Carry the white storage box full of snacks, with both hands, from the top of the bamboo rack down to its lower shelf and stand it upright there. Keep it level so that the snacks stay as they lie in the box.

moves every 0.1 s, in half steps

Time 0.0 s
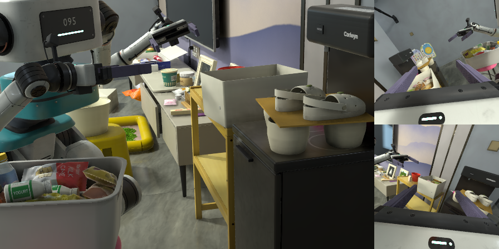C516 R465550563574507567567486427128e356591528 L491547660519507402406531484128e415582725

R500500500500500500490 L500500500500500500490
R505500504496500505500 L502502494499504502500
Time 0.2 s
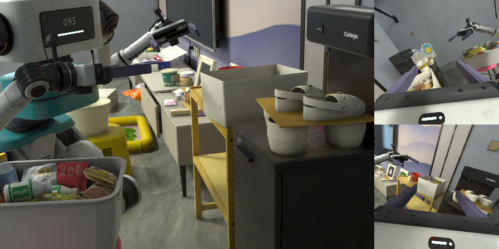C516 R465550563574507567567487427128e356591528 L491547660518507402406531485128e415582725

R512500510492498512479 L507502485499510504479
R527504521486500525500 L519508466496522507500
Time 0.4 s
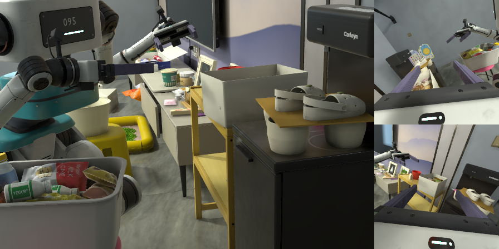C516 R467550565573515567568488428120e358589525 L492547658513506401405529489107e417582726

R544510528479502542469 L529514444493538515487
R559514534475508547500e621428438 L535520431498546520500
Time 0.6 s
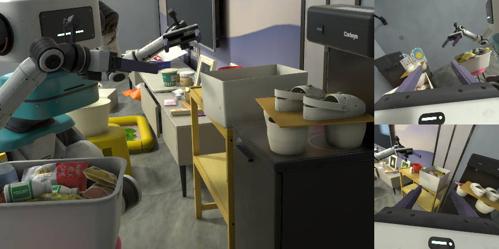C516 R473552568570532564569493428097e368583517 L496549651496504400403523505096e428581729

R568514539477514543500e637432468 L538522424506548523500
R570510544479516535489e638438494 L539522426514544523490
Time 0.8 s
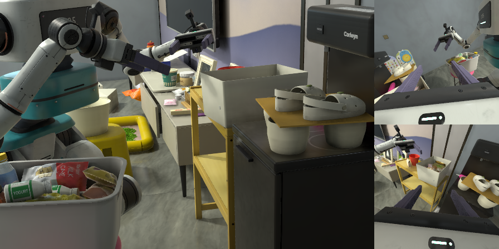C516 R480553573567548557566497425087e382575513 L500552643477506403404514524087e444576731

R569506548484516524500 L535520440523534520500
R567500554489516515500 L532516451531524514500
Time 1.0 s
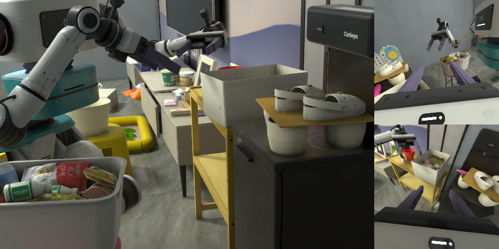C516 R487554578566556550561498421086e396570514 L503554637464513407407505536086e459567731

R563500555495514509490 L526512462537516509489
R556500548499512504500 L523508473539508503500
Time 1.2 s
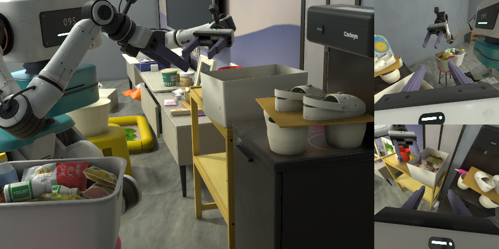C516 R494554584567559546557499418076e405566518 L506555633458525413409496542075e470557731

R552500543501512502500 L517504480538502499500
R550500540504512501489 L515504484539500497490
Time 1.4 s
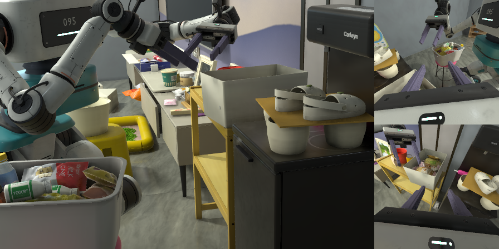C516 R500553588568560543553500415066e411564522 L508556631458538418410491542066e476550730

R558504543506512502500 L517508484548496494500e546480466
R565508547508514500500 L517508486557488490500e549486456
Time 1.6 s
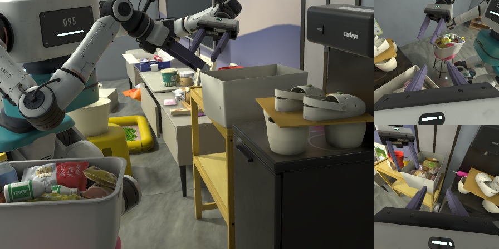C516 R506554593569559541549502413065e416564526 L510557629460554426409485538065e481547726

R569510548506516500490 L518510489565476486489e547480456
R568512546504516501500 L520512496568464483500
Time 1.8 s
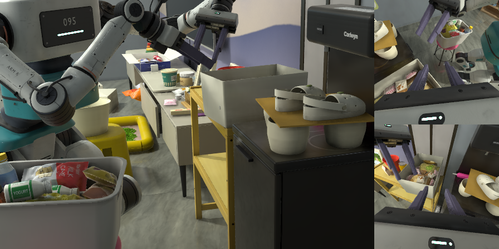C516 R514555598571559538544504410055e420563532 L511558629471573438405482524054e486545721

R564516542503516505489 L520510502563456479490
R557516538499514504500 L519506506553450478500
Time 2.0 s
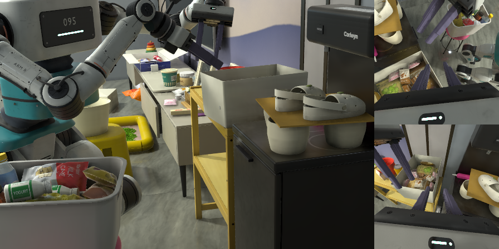C516 R521557602572560534539506408044e425561538 L514559629487587453401487504044e491542716

R546516533495512503500 L517504507540448479500
R535512523495510503500 L513502506525454480500e512472489
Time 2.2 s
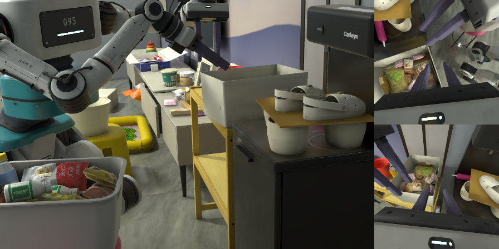C516 R525559606573562530535504406044e429559543 L515559630502593464401496484044e494540712

R524508516495508503500e519478520 L509502505515466484500e505474497
R514506508496506501500e513476506 L505500504509478490500e504482499
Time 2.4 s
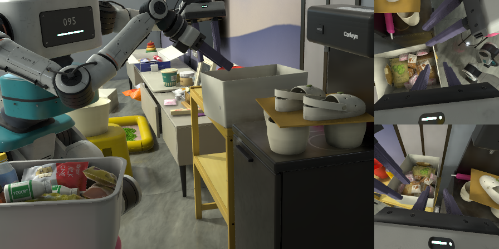C516 R528559607573563526532502405044e431556545 L516559630511595470404502473044e494537712

R508504507498504501500e508484502 L502500501504488495500
Re504492501 L500500500501494498500
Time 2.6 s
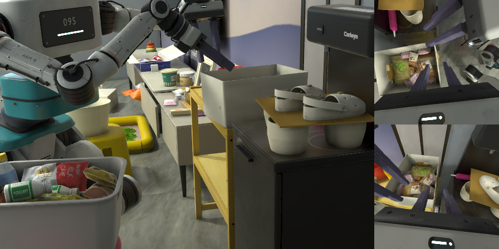C516 R528560608573564525531502405044e432554545 L516559630514595471405504469044e495536712

R500500500500500500500
hold
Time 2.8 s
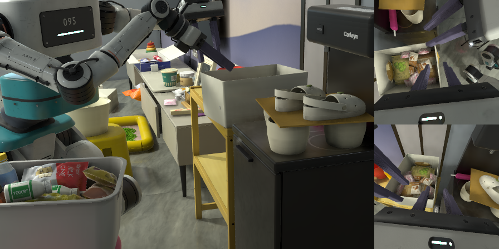C516 R528560607573564525531502405044e432554545 L516559630514595471405504468044e495536712

R500500500
R503508503 L499506502
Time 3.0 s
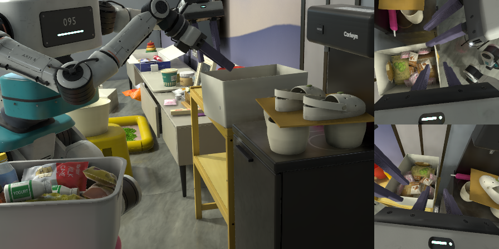C516 R529560608573564525531502405044e432554545 L516560630513595471405504469044e495536712

R513524506499500502500 L499522504504500501500
R522540511499500504500 L498542506
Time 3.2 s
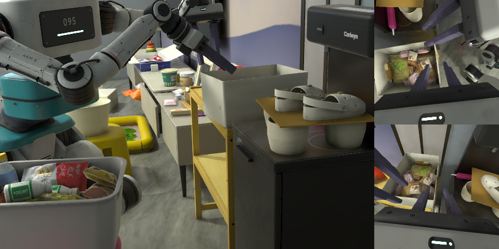C516 R530563608572564525531502405044e432554546 L516563631513595473405504469044e494536712

R528550513498500506500e508488509 L499556502503500503500
R528552513e506488506 L501560498503500503500
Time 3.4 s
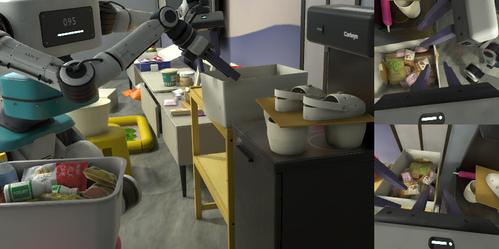C516 R533569610571566524531502405044e433554548 L516569631512596474405503469044e493538714

R525546508 L504556493
R519536508 L502544494
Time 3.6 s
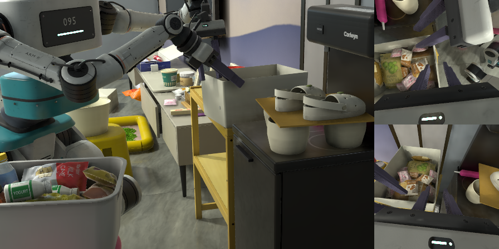C516 R536574611571566524531502405044e433554549 L516575630512596475405503469044e492539714

R513522506 L501530496
R508512502e502494499 L501518496
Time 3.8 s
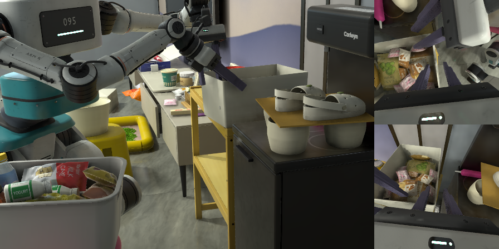C516 R537576611571566524531502405044e433554550 L517578630512596474405503469044e492540715

hold
R501502498
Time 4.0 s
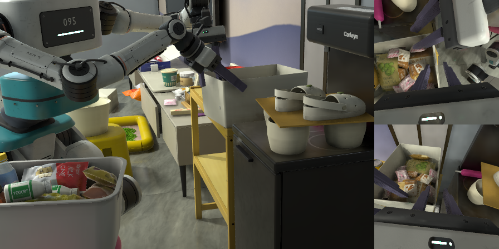C516 R537576611571566524531502405044e434553549 L517578630512596474405503469044e492541715

hold
R500500500500500500460 L500500500500500500460
R500500500500500500460 L500500500500500500460
R500500500500500500460 L500500500500500500460
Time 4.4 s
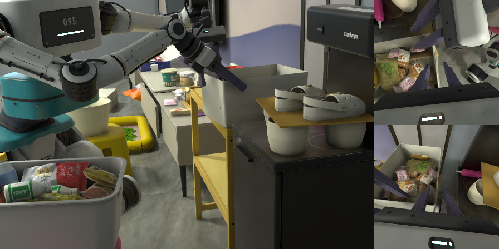C516 R537576611571566524531502405044e434553549 L517578630512596474405503469044e492541715

hold
L500500500500500500460
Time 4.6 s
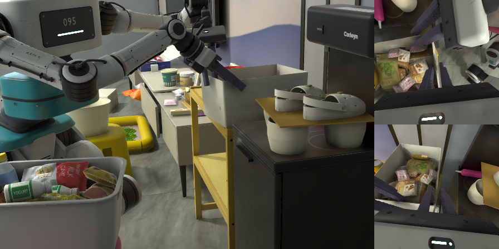C516 R537576611571566524531502405016e434553549 L517578630512596474405503469008e492541715

R500498500500500500473
hold
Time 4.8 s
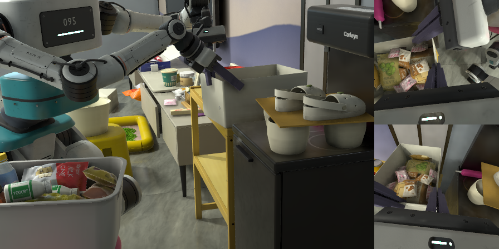C516 R537576611571566524531501405003e434553549 L517578630512596474405503469003e492541715

hold
hold
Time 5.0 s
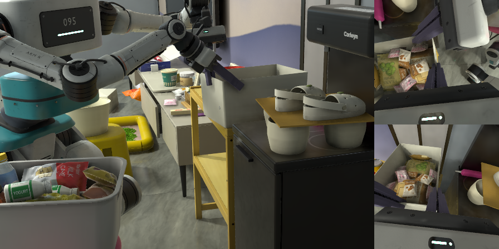C516 R537576611571566524531501405003e434553549 L517578630512596474405503469002e492541715

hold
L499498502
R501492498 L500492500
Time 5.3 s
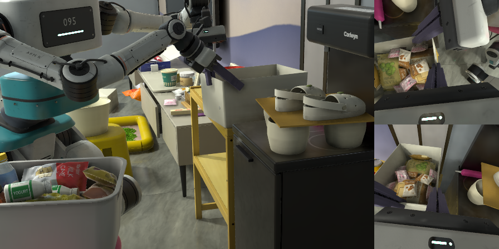C516 R537576611571566524531501405003e434553549 L517578630512596474405503469002e492541715

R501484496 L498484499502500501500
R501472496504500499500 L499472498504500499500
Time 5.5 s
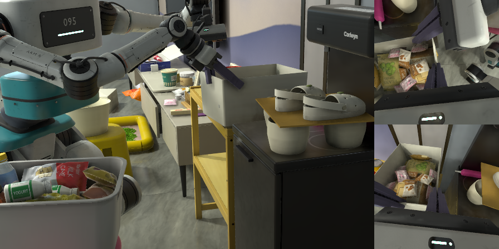C516 R537575611570567524531502405003e434552550 L517576629511596475405502469002e492541714

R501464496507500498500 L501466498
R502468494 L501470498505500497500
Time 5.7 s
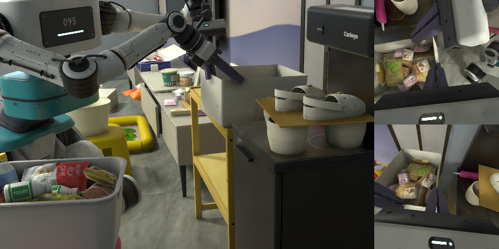C516 R537571610570566525531504405005e434551549 L516573629512596476405504469006e494540712

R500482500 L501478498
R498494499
